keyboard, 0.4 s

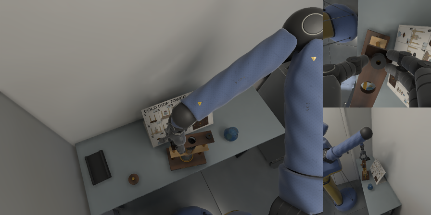R 55 983 313, 0 100 0, -43 0 90, 33, tips 0 -28 176, 15 28 178, -15 27 178. Base. Camera 1342, -1 89 46, 100 1 0

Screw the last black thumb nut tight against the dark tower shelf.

> a1 r1 e1 x10 thumb 0 4 0 index 0 -5 0 middle 0 -5 0
